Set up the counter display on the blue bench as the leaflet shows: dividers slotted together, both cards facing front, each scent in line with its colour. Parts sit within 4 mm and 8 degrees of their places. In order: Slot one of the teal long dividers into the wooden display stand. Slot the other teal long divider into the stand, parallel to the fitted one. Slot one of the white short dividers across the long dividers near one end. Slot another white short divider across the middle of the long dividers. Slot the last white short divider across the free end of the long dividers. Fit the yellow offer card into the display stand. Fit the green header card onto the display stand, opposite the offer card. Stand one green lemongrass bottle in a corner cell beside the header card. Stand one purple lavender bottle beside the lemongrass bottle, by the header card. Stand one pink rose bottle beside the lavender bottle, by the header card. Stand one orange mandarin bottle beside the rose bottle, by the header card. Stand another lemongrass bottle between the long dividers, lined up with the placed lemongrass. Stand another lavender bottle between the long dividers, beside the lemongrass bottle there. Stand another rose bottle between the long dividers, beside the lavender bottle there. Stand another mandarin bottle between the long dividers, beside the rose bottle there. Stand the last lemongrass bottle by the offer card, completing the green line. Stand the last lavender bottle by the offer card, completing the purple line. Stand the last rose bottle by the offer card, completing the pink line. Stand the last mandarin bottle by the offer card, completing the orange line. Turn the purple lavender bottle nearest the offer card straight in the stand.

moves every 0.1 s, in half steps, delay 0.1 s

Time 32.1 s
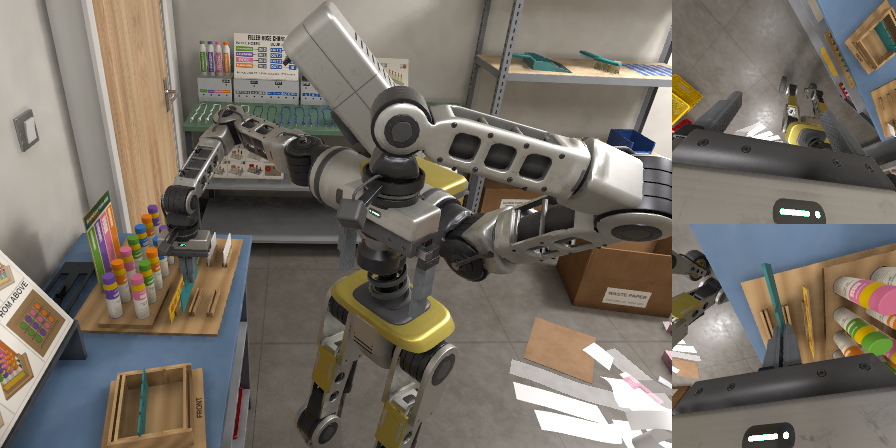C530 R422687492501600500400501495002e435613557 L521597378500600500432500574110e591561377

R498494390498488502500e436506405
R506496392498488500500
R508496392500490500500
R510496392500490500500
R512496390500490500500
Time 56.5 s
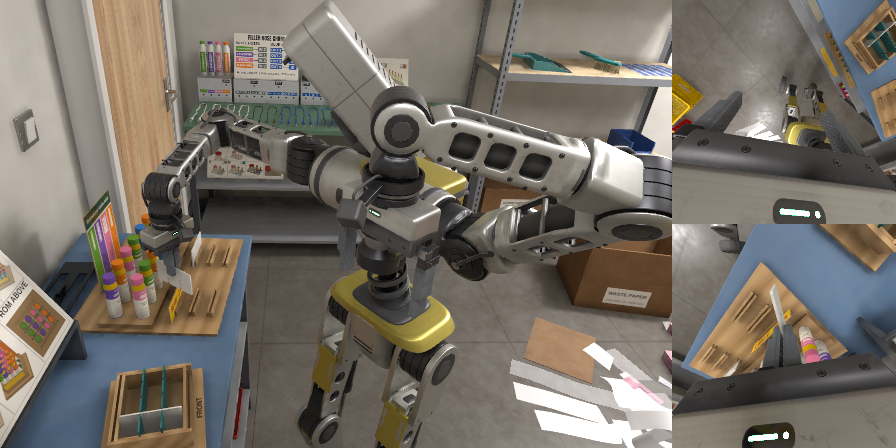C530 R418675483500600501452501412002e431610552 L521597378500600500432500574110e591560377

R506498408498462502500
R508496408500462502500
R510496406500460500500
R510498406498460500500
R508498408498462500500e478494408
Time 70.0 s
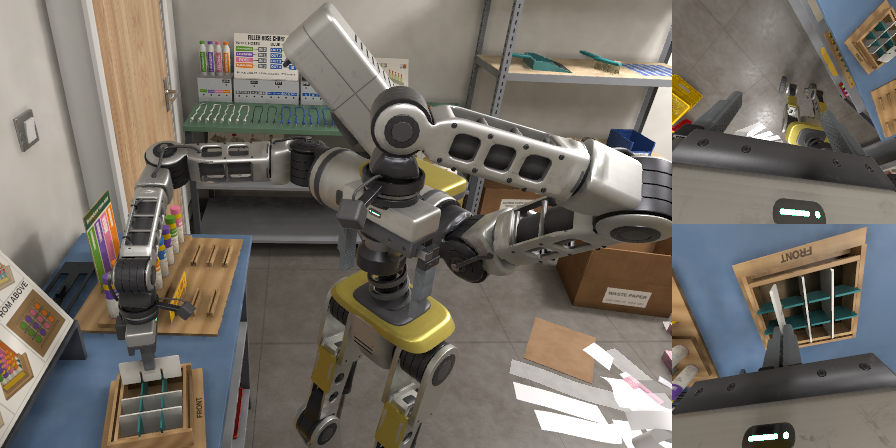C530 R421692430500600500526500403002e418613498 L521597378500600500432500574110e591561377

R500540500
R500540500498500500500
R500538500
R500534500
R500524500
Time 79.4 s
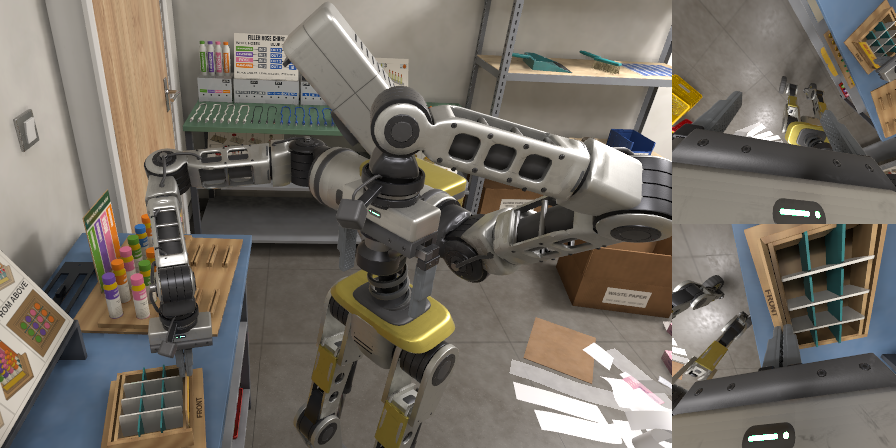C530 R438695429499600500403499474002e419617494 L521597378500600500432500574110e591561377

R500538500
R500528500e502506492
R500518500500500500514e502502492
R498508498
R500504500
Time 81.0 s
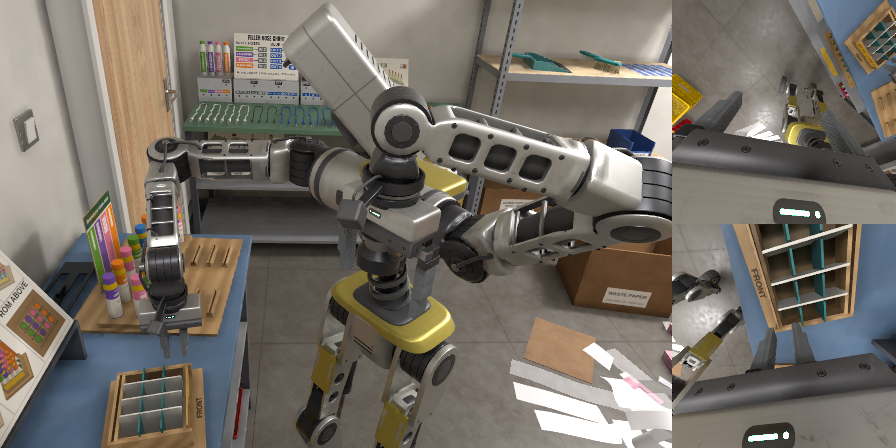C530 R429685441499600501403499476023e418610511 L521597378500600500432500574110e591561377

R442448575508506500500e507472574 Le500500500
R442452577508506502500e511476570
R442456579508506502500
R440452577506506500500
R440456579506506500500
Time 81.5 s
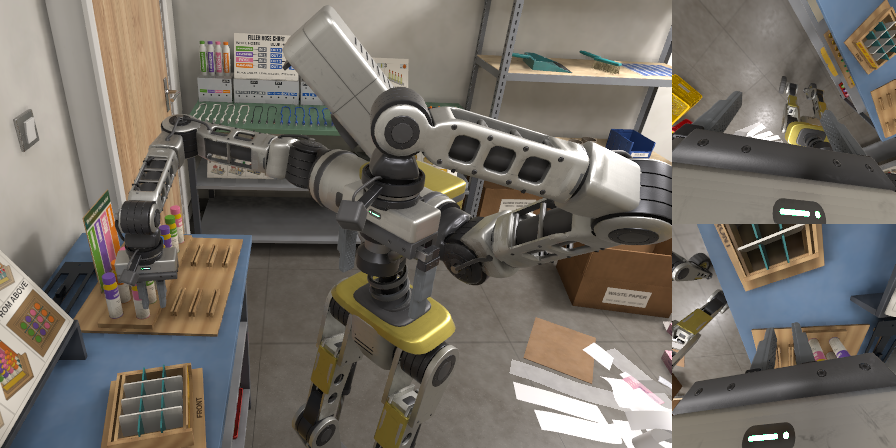C530 R413672461499600507402500481023e421605530 L521597378500600500432500574110e591562378

R438462581508506502500
R436464581508506502500
R436466581506506502500e519494544
R438468581506504502500
R438472583508504502500
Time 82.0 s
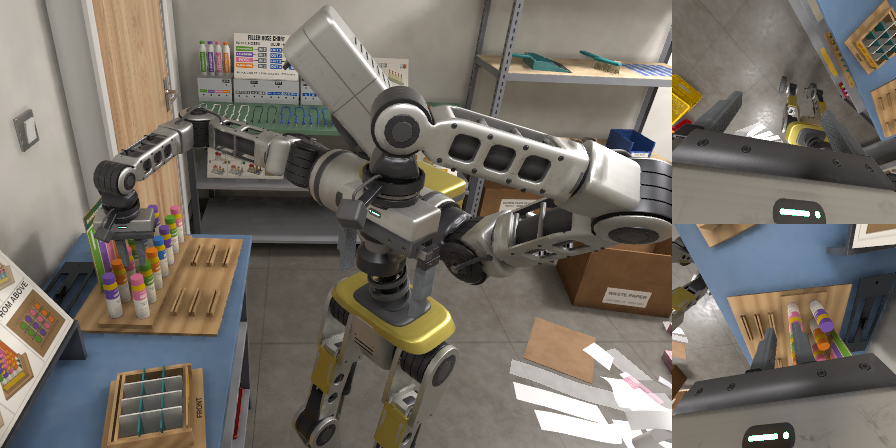C530 R397662483499599512401501486023e426605544 L521597378500600500432500574110e591561377

R436474583508506500500
R434474583506506500500
R436476585506506502500
R436476585506506502500
R436476583506506502500
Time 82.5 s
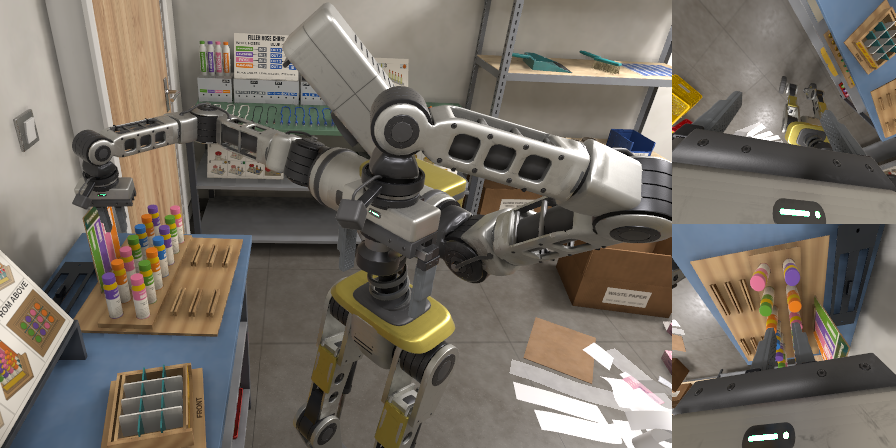C530 R380655506499598518400501491023e429606549 L521597378500600500432500574110e591561377

R436478583508506502500
R436478583508504502500e496488490
R436482581506504502500e490486482
R443496571506504502500e488490478
R453512559506504502500
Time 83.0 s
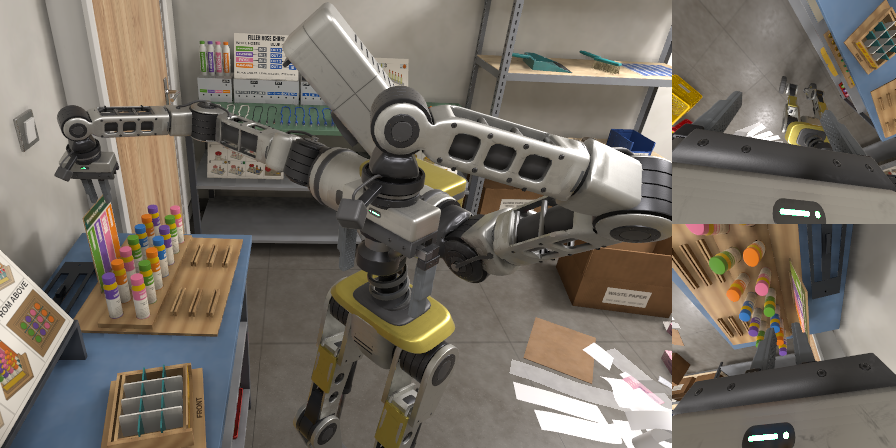C530 R363649528500597523400501496023e427604546 L521597378500600500432500574110e591561377

R469522535
R486526516502502502500
R496518504
hold
hold
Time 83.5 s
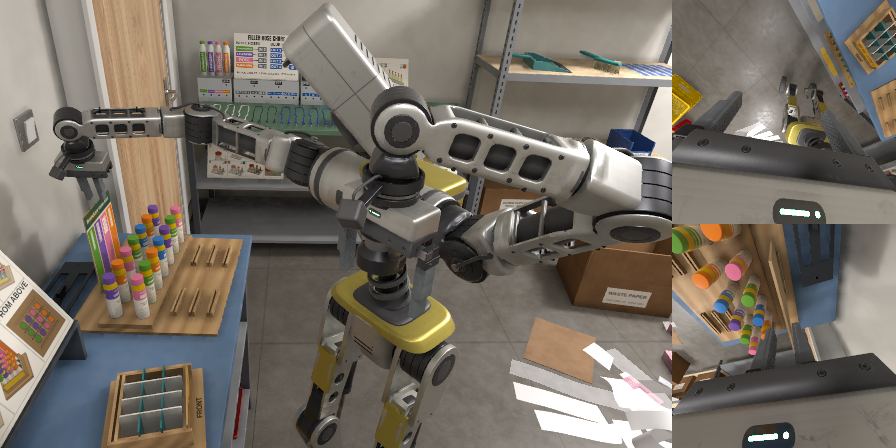C530 R358654535500597525400500498023e426605544 L521597378500600500432500574110e591561377

hold
hold
R500510500502500500500
R500520500
R500534500
R500540500
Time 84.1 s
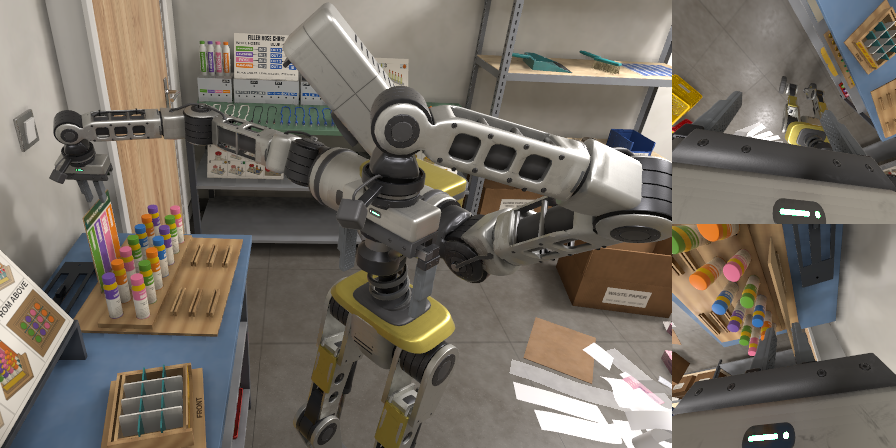C530 R358657535500597526400500498023e426606544 L521597378500600500432500574110e591561377

R500536500
R500526500
R500514500
hold
hold
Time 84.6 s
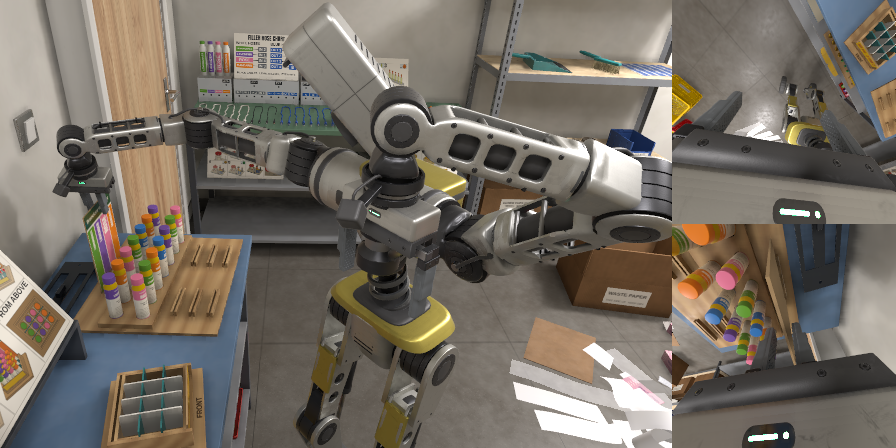C530 R358664535500596526400500498023e426607544 L521597378500600500432500574110e591561377

R500498500500500502477
hold
R500500500
hold
hold
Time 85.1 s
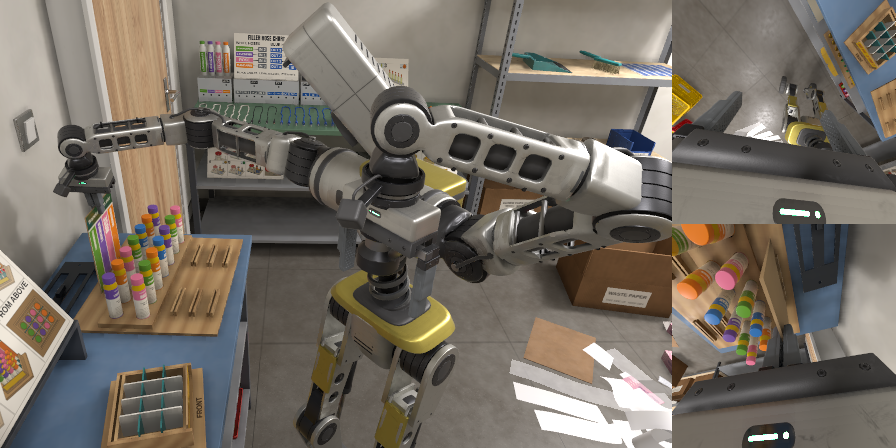C530 R358664535499596526400500498002e426607544 L521597378500600500432500574110e591561377

hold
R500488500
R500472500
R500458500
R498450500
R498438498
R500424500
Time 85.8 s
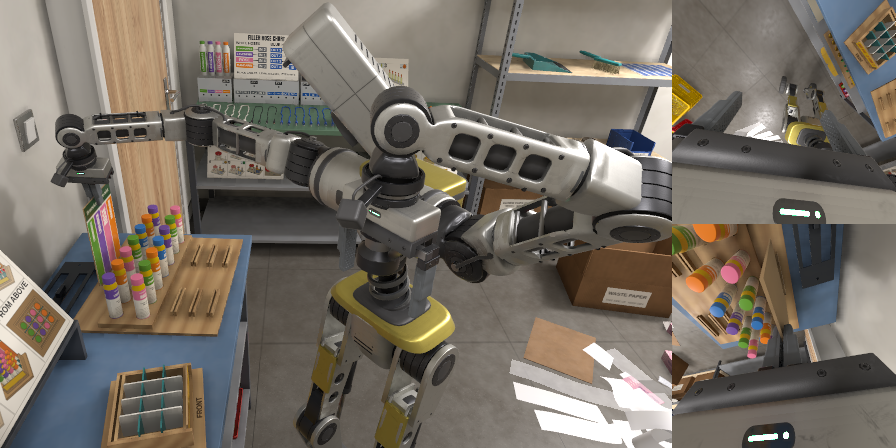C530 R358655535499597526400500498002e426605544 L521597378500600500432500574110e591561377

R502408500
R500396498e498456478
R504396492e493454472
R510406482e500462476
R523434460500498500500
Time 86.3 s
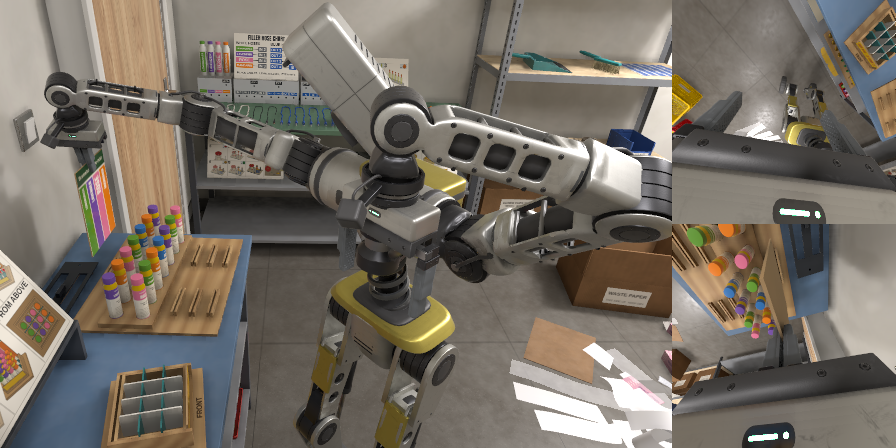C530 R359630534499597526400500498002e425595539 L521597378500600500432500574110e591561377

R537462437e502484500
R548488419500496500500e508482510
R554504409500494498500e506484506
R556510403500494498500e504488498
R556512401500494498500
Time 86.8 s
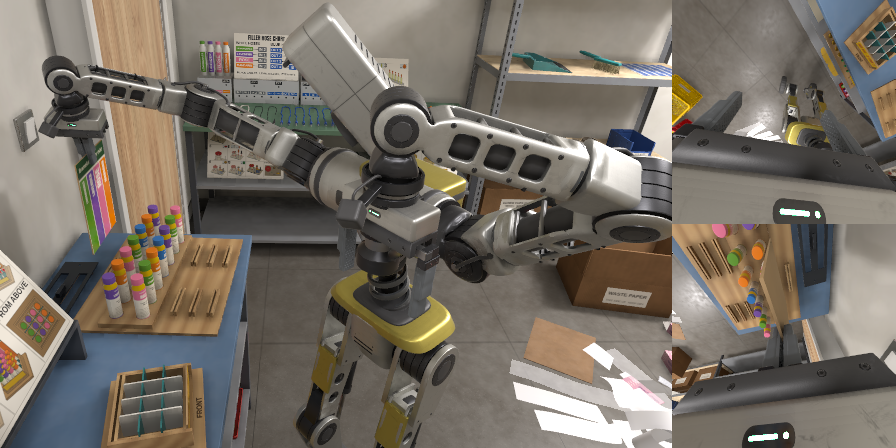C530 R370623515498596526400500494002e427591539 L521597378500600500432500574110e591561377

R556510401498494500500
R556512401498494500500
R554512399e489484460
R552512397500494498500e493470450
R550510397500494498500e495468444
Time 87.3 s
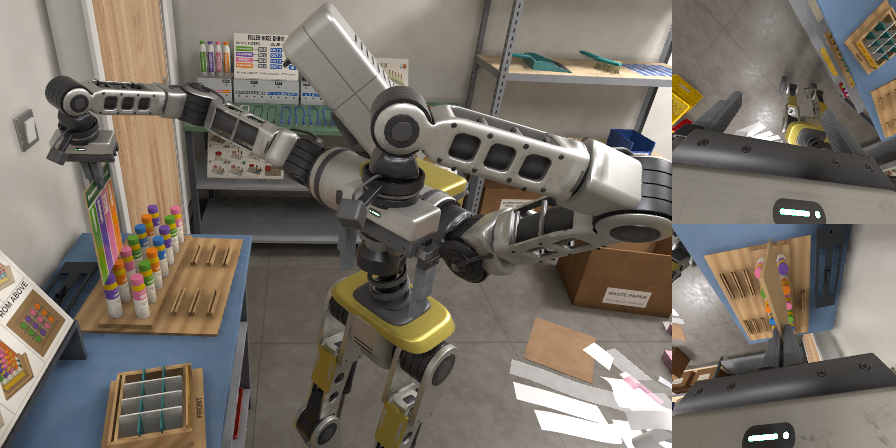C530 R384626488497596526401499490002e425587531 L521597378500600500432500574110e591561377

R548510399500494500500e493478438
R546512399498492500500e493484432
R544512397498492500500e495486426
R540510395498492500500e498488418
R538512393500492500500e502492410
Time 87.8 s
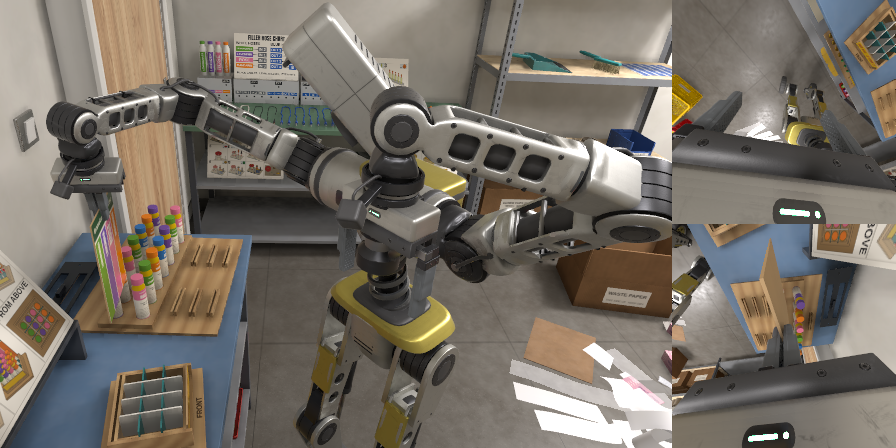C530 R396628461495596526401499483002e423582512 L521597378500600500432500574110e591561377

R534512393500492500500e508496406
R530512393500492500500e514500402
R526514393498492500500e518506398
R524518395500494500500e526512397
R520530404500496500500e530520405
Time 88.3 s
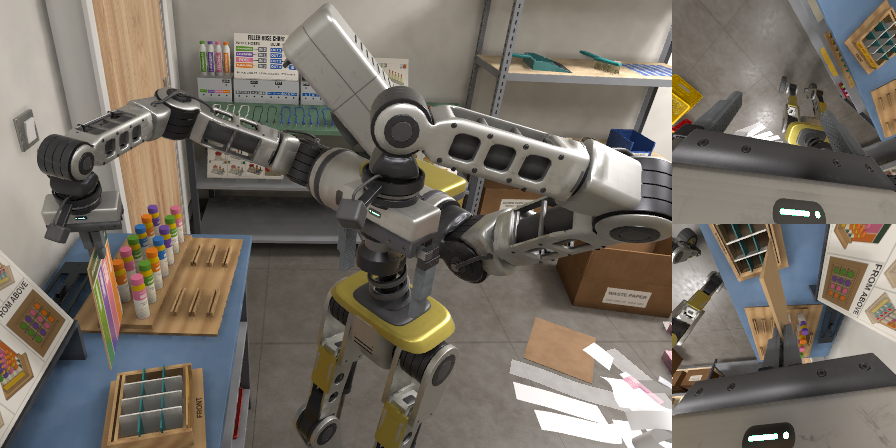C530 R404632432493596526403500476002e427583485 L521597378500600500432500574110e591561377

R518546418498496500500
R513560444
R507566468
R502554486
R500534496
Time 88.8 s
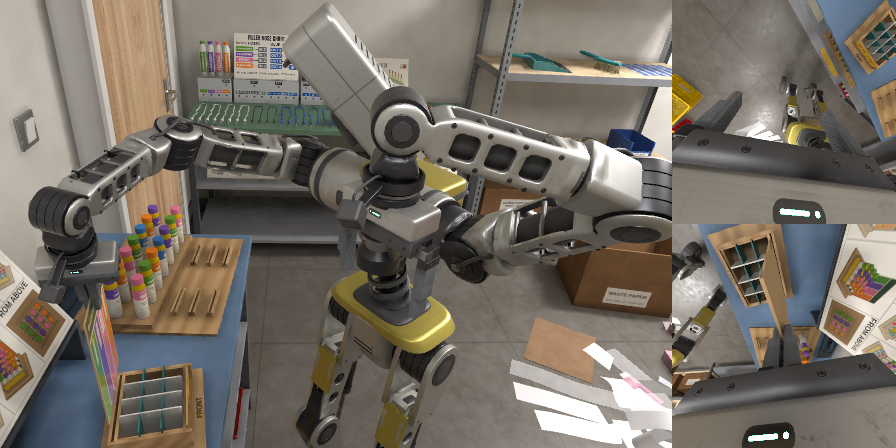C530 R408646416493597525403500474002e431592472 L521597378500600500432500574110e591561377

R500518500
R500510500
R500508500
R500508500
R500506500
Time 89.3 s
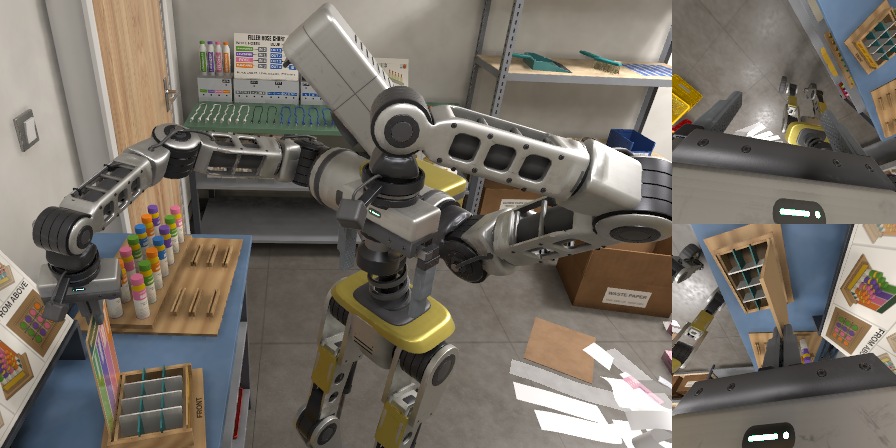C530 R408650416493597525403500474002e430594472 L521597378500600500432500574110e591561377

R500504500
hold
hold
hold
R500502502
R498504502
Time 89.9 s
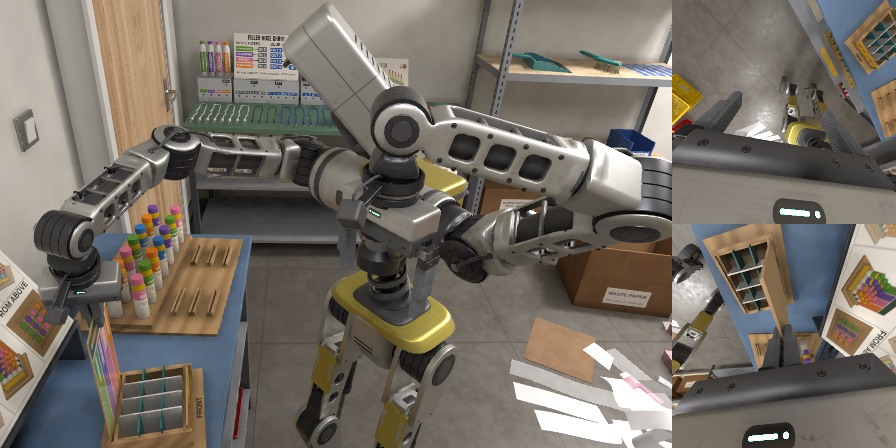C530 R408651416493597525403500474002e430594472 L521597378500600500432500574110e591561377

R498506502
R498506500
R498504500
R498504498
R498506500
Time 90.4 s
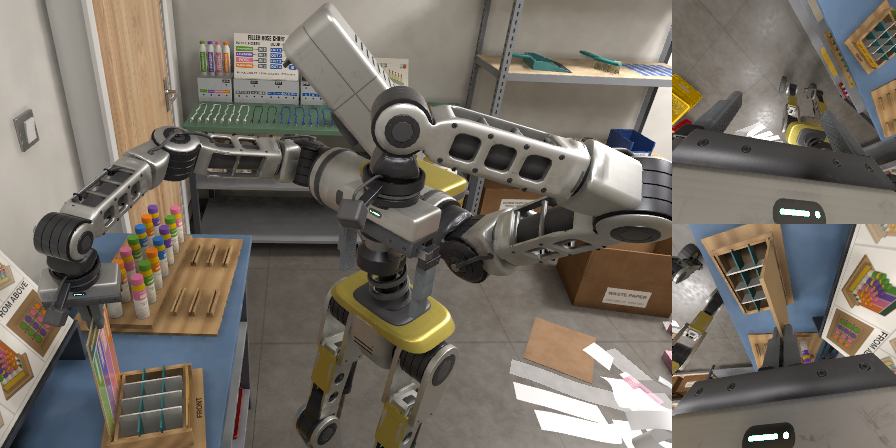C530 R407652416493597525403500474002e430595472 L521597378500600500432500574110e591561377

R500508500
hold
hold
R500504502500500500500
R500500502
hold
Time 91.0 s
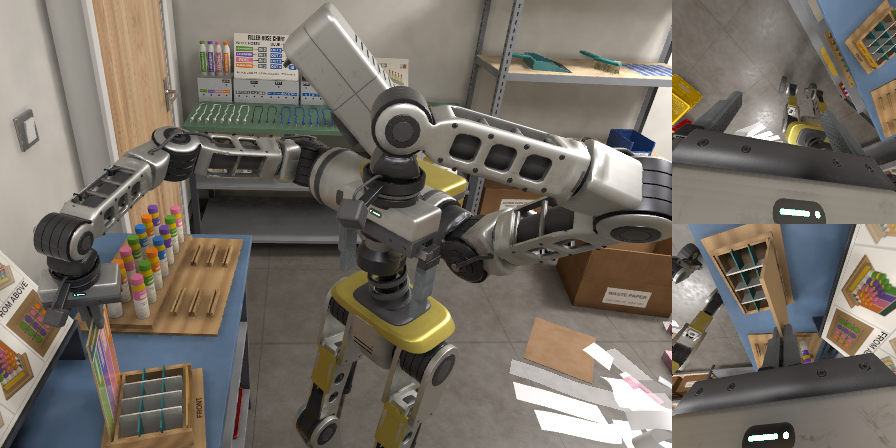C530 R407652416493597525403499474002e430595472 L521597378500600500432500574110e591562377

R500502500
R502502500
R504504500
R502506500
R498508500
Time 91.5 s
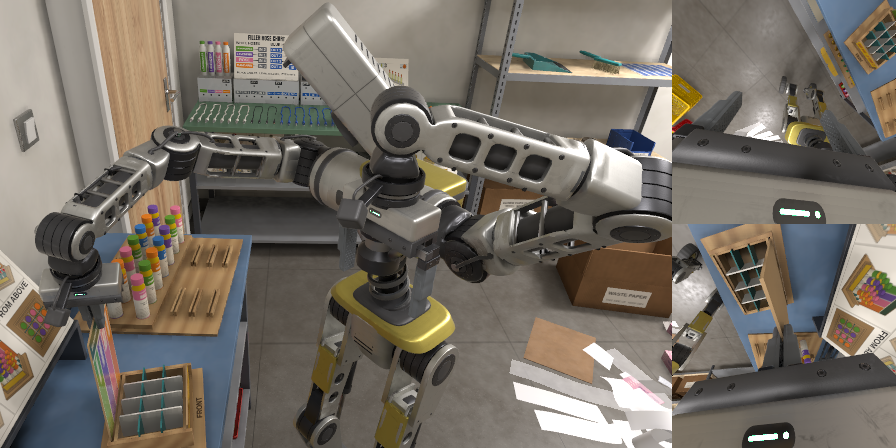C530 R408652416492597525403499474002e430594472 L521597378500600500432500574110e591561377

hold
hold
hold
R500500500
R500494500
R500490500
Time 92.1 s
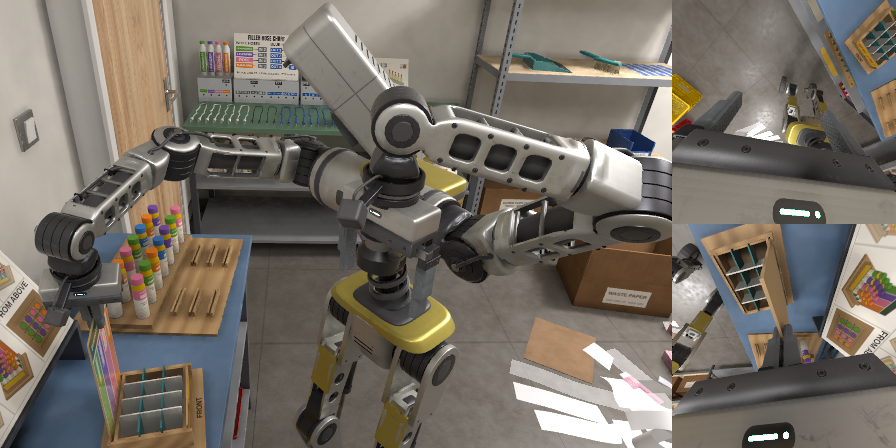C530 R407652416493596525403500474002e430594472 L521597378500600500432500574110e591562377

R500488500
Re504490498
R500500498
hold
R500504500
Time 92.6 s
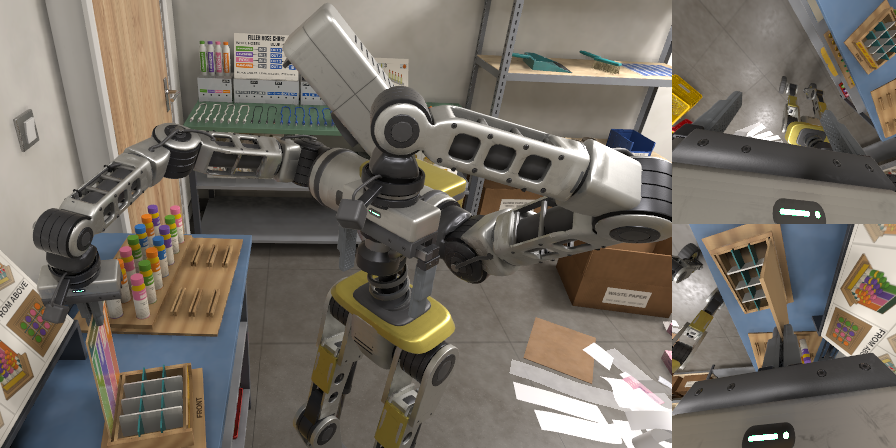C530 R407651416493597525403500474002e430593472 L521597378500600500432500574110e591562378

hold
hold
hold
R500502498
R500504498
R500506498
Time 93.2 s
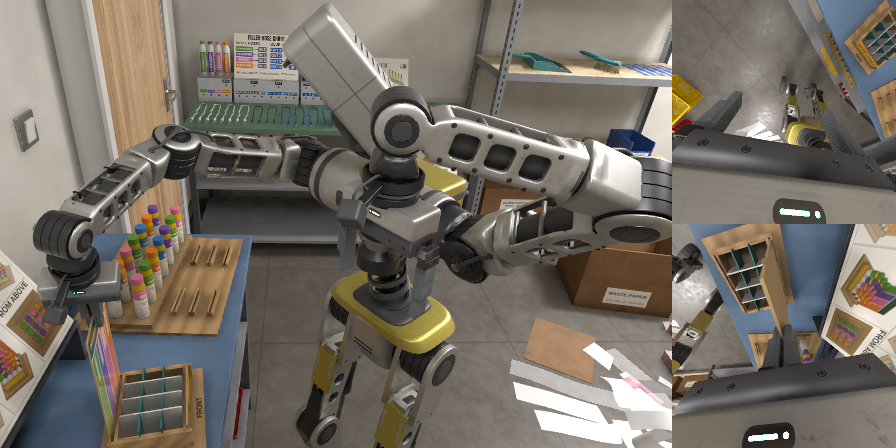C530 R407652416493597525403500474002e430594471 L521597378500600500432500574110e591562378

R498506500
R498504500
R496504500
R498506500
R500508500
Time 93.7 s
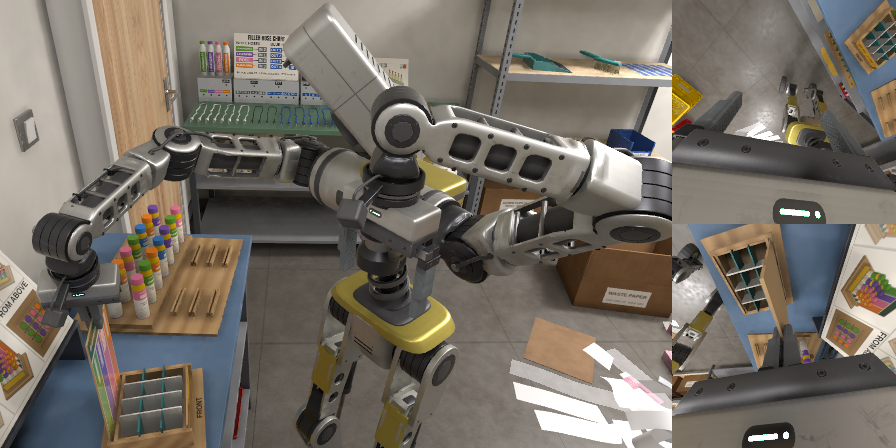C530 R407652416493597525403500474002e430594471 L521597378500600500432500574110e591562378

hold
R500508500
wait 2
R500502500
R500500500
hold
R500502500
R502502500
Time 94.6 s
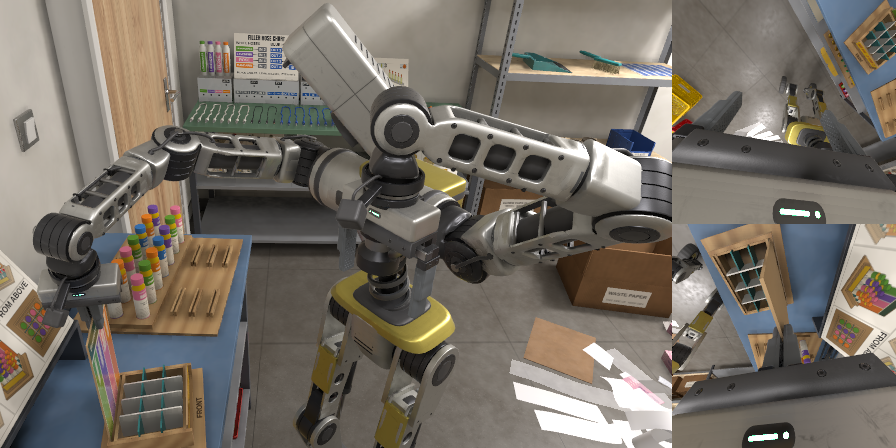C530 R407652416493597525403500474002e430594471 L521597378500600500432500574110e591562378

R502504502
R500506500
R498508500
hold
hold
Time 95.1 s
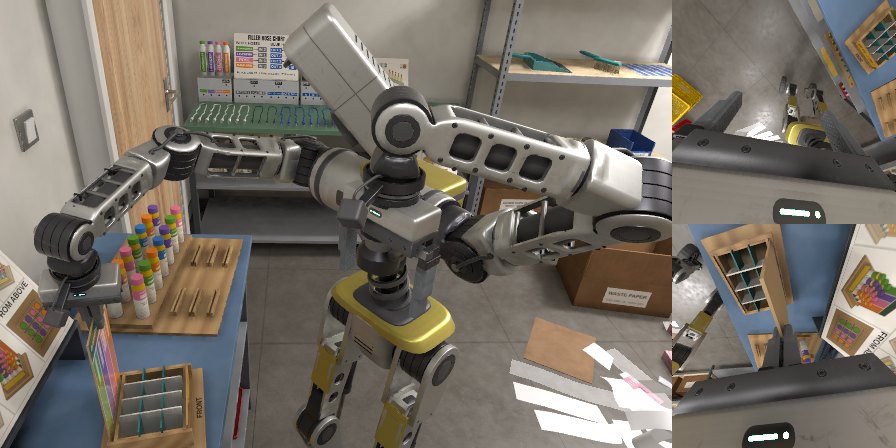C530 R407652416493597525403499474002e430594471 L521597378500600500432500574110e591562378

R498500500
R498494500
R500490500
R500488500
R500494500
R500500500
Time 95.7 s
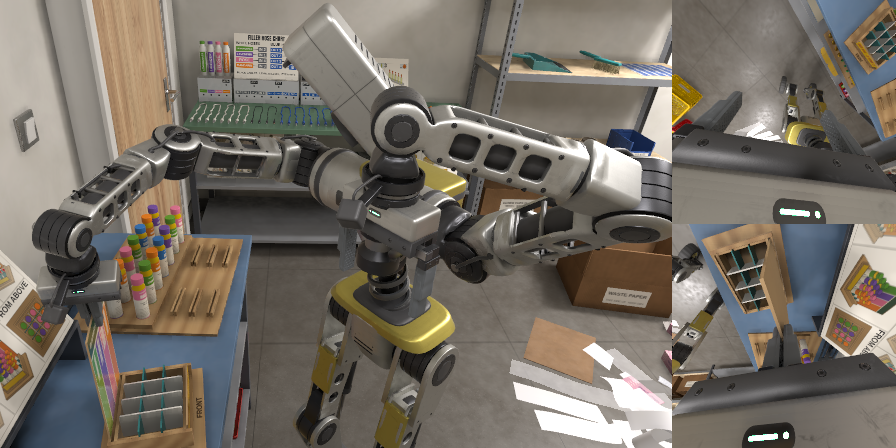C530 R407651416493597525403500474002e430594471 L521597378500600500432500574110e591562378

R500504500
hold
hold
R500500500
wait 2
R502498502500500502500
R504498502498500504500
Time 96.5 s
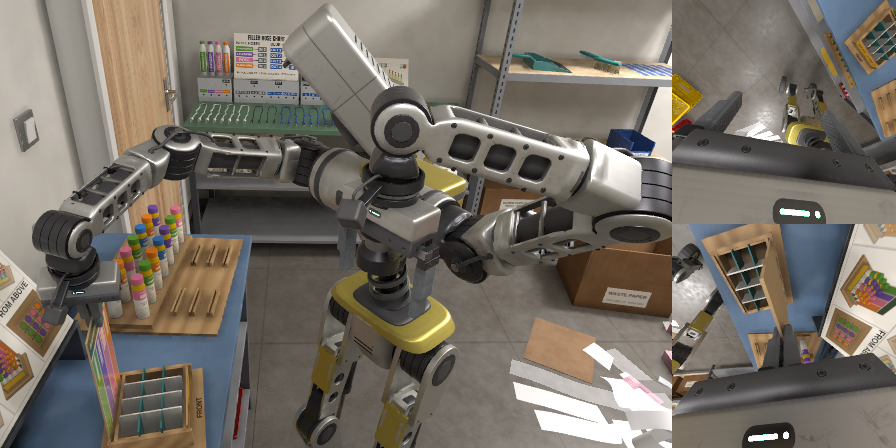C530 R407651416492596525403499474002e430594472 L521597378500600500432500574110e591562378

hold
R502502500
hold
R500502500
hold
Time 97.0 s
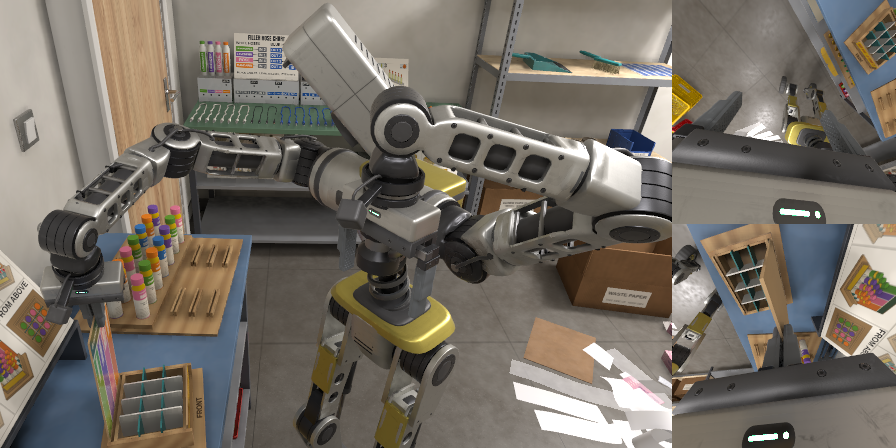C530 R408651416491597524403498474002e430593473 L521597378500600500432500574110e591562378

hold
R500502500
R498506500
R498506500
R498504500
R498504498
hold
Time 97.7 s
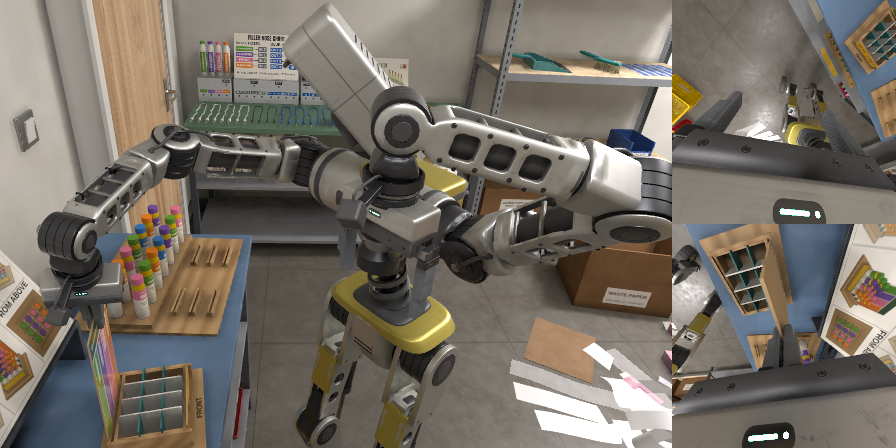C530 R407652416491597524403498474002e430594472 L521597378500600500432500574110e591562378

R500506500
R502508502
hold
hold
R498508500
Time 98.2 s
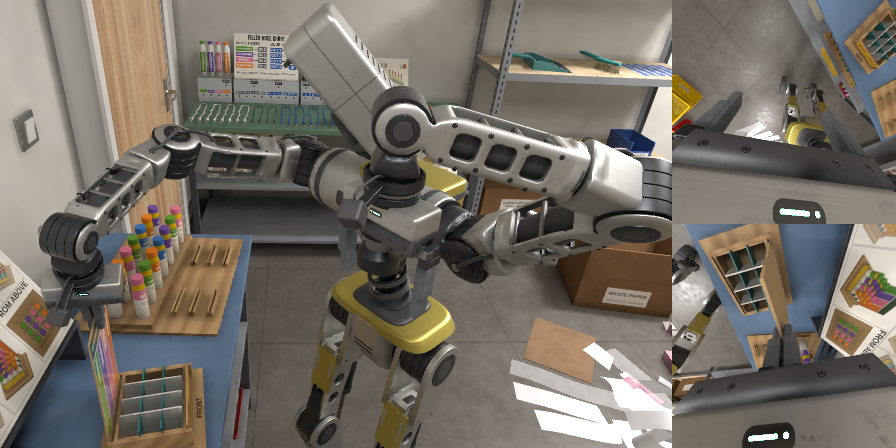C530 R408652416491596525403497474002e430594472 L522597378500600500432500574110e591562377

hold
hold
R500504500
R500500500
hold
R500502500
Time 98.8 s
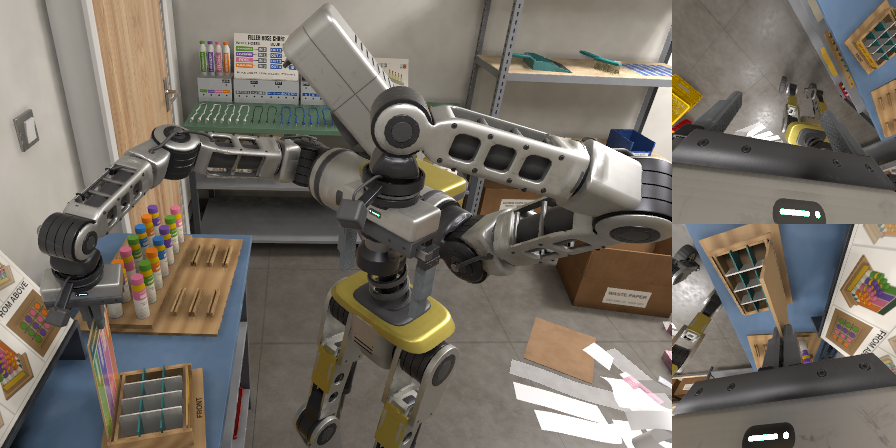C530 R407652416491597525403498474002e430594472 L521597378500600500432500574110e591562377

R502502502
R502504502
R500506500
R498508500
R498508500
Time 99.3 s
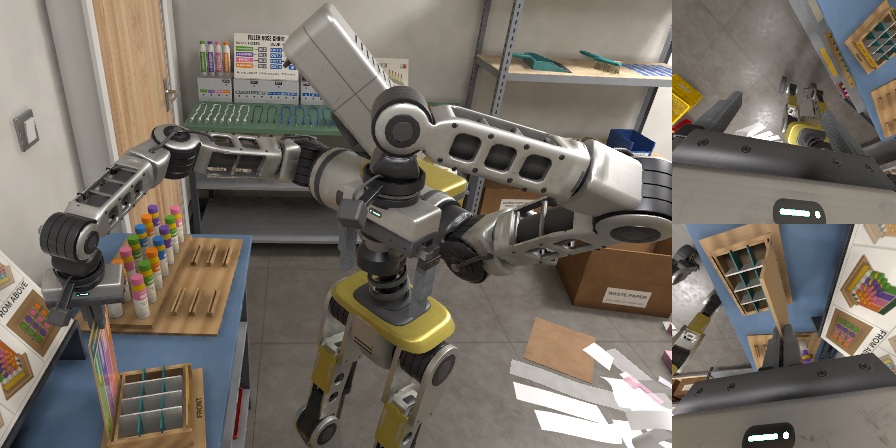C530 R408652416491596525403497474002e430594472 L521597378500600500432500574110e591562378

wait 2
R498502500
R498496500
R500490500
R500488500
hold
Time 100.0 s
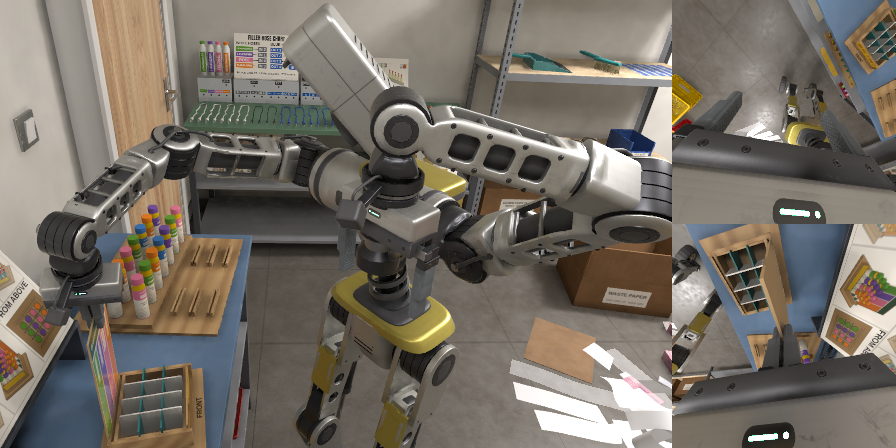C530 R407651416491597524403498474002e430593473 L521597378500600500432500574110e591562378

R500500500
hold
R500504500
hold
hold
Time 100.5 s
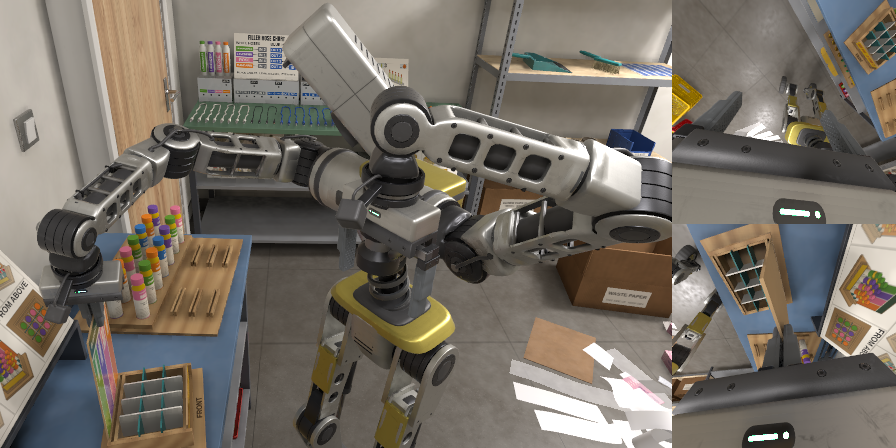C530 R407651416491597524403498474002e430594472 L521597378500600500432500574110e591562378

hold
R502498500500500498500
R502496502502500496500
R502498502
R502502500
hold
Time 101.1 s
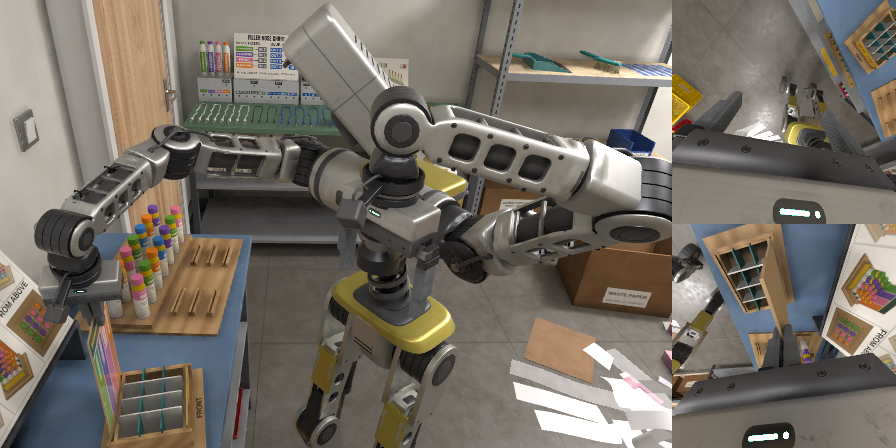C530 R408651416493597525403500474002e430594472 L521597378500600500432500574110e591562378

hold
hold
R500502500
R500506500
R500508500
R500506502
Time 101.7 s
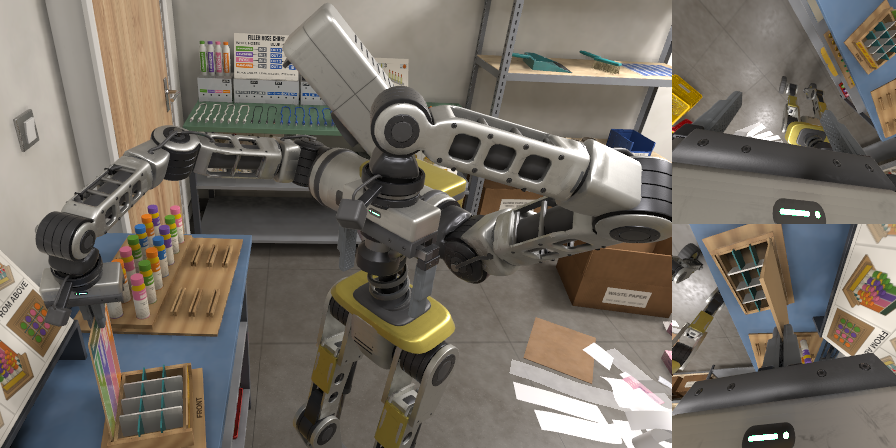C530 R408652416493597525403500474002e430595472 L521597378500600500432500574110e591562378

R500506502e500496500
R498508500
R498508500
hold
hold
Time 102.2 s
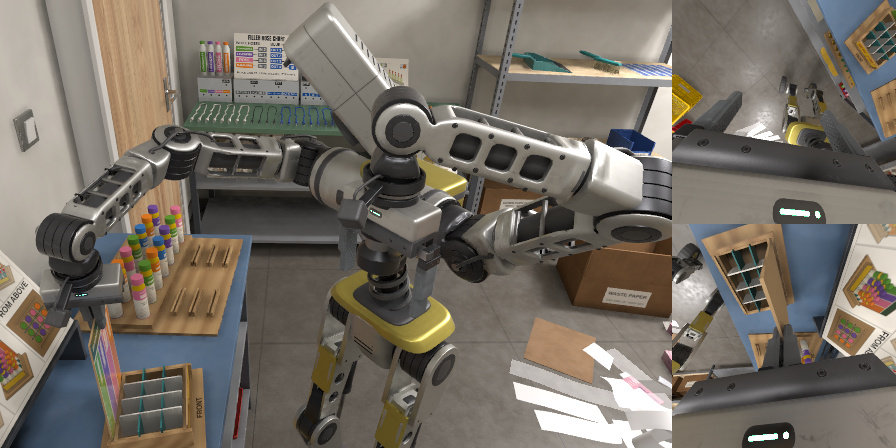C530 R408652416493596525403499474002e430594472 L521597378500600500432500574110e591561377

R500502502
R500498502500502500500
R500500502
hold
R502502500
R502502500
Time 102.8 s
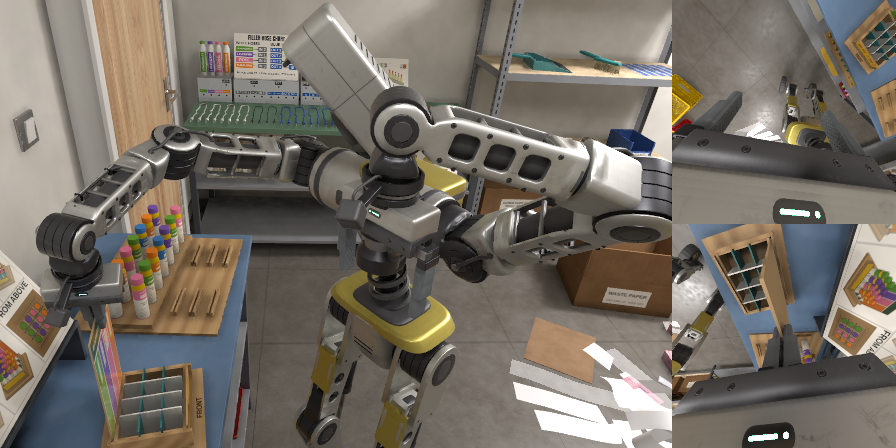C530 R408652416493596525403500475002e430594472 L521597378500600500432500574110e591561377

R500504500
R498504500
hold
hold
hold
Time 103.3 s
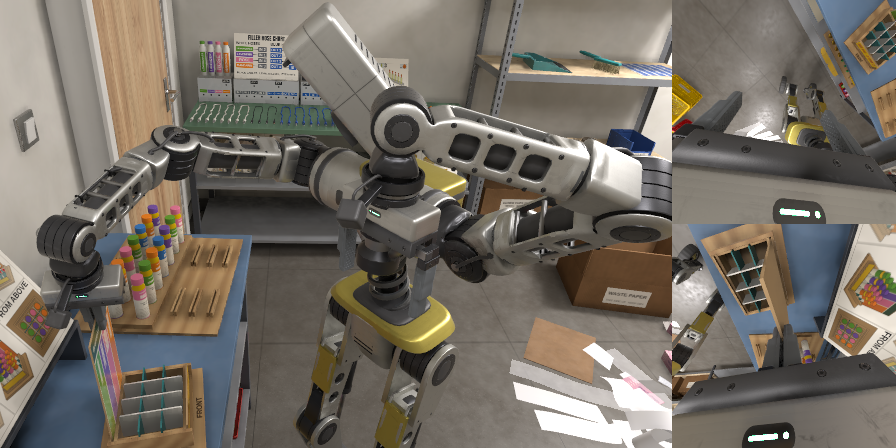C530 R408653416493596525403499475002e430594472 L521597378500600500432500574110e591561377

R500506500
R500514500
R500524500
R498530500
R498532500
R500528500
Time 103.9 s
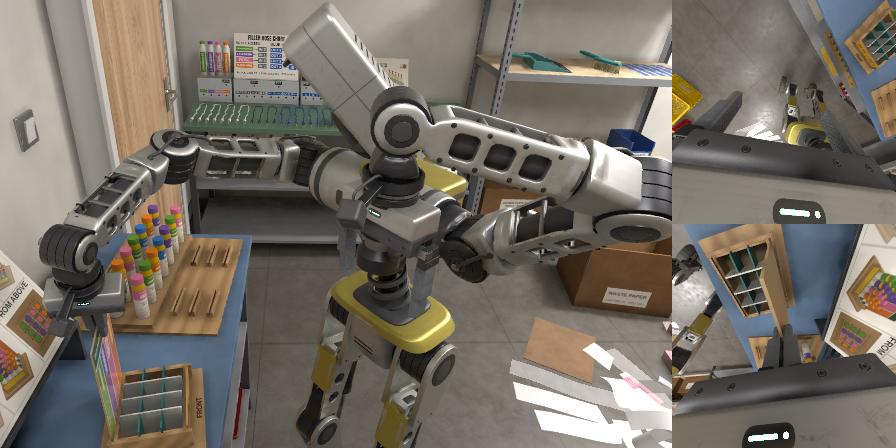C530 R408659416493596525403500475002e429598472 L521597378500600500432500574110e591561377

R500520500
R500512500500500500514
R500506500
hold
hold
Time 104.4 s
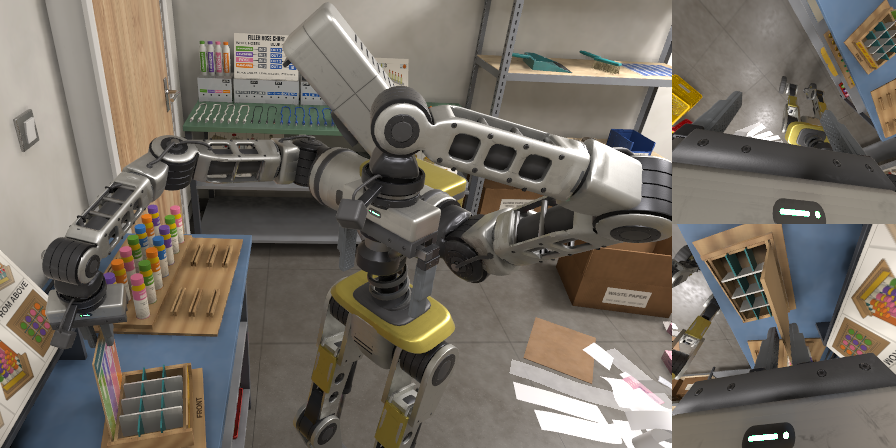C530 R408663416493596525403500475016e429599472 L521597378500600500432500574110e591561377

hold
hold
R500486500
R500470500
R498452504e504470508
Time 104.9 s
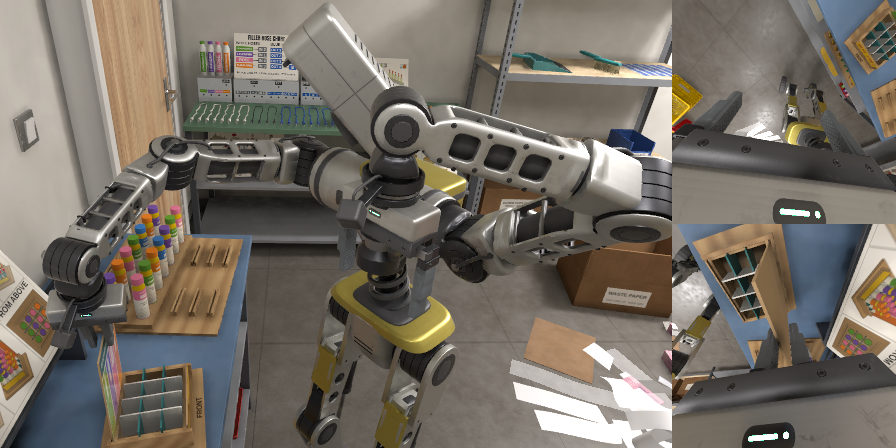C530 R408661416493596525403500475016e429598472 L521597378500600500432500574110e591561377

R498444512498500500528
R497456534498504500500
R495478556494508502500
R491496574490518504500
R490504584486526508500
